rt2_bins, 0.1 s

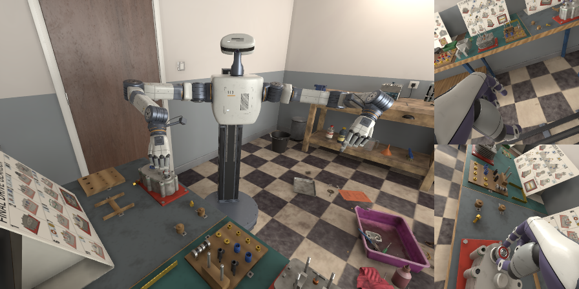R 566 -356 957, 2 1 -100, 98 18 2, 12, tips 15 28 125, 15 66 126, 7 44 67, -10 42 59, -21 41 54. L 533 380 1025, -19 -24 -95, -77 64 -1, 41, tips 15 -8 124, 15 -85 126, 7 -44 74, -10 -40 66, -22 -39 60. Base. Camera 1264 -223 1379, -91 9 -41, 9 100 1

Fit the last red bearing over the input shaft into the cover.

0 128 128 125 128 128 128 255 128 128 128 128 128 128 128 128 128 128 128 128 128 128 128 128 128 128 128 128 128 145 128 128 128 128 128 128 128 128 128 128 128 128 128 128 128 128 128 128
